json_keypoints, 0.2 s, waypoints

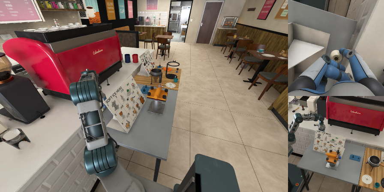R 485 -403 149, 1 -1 -100, 87 -49 1, 0, tips 0 22 127, 27 0 165, 0 -18 95, -25 0 164. Base. Head -71 37. Camera -32 81 729, 26 -76 -60, -94 -33 0
{"arm": {"points": [484.7, -401.7, 269.1, 476.7, -397.9, 149.1, 494.1, -407.7, 149.2], "thumb": [0.0, 22.3, 127.4], "index": [27.2, 0.0, 165.2], "middle": [0.0, -17.8, 95.1], "ring": [-24.9, 0.0, 163.6]}, "base": [0.0, 0.0, 0.000], "head": [-1.237, 0.644]}

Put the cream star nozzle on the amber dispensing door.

{"arm": {"points": [485.2, -402.5, 332.7, 476.8, -398.0, 212.7, 494.2, -407.9, 212.8], "thumb": [0.0, 28.5, 121.2], "index": [17.2, 0.0, 162.6], "middle": [0.0, -22.4, 95.0], "ring": [-15.8, 0.0, 160.4]}}
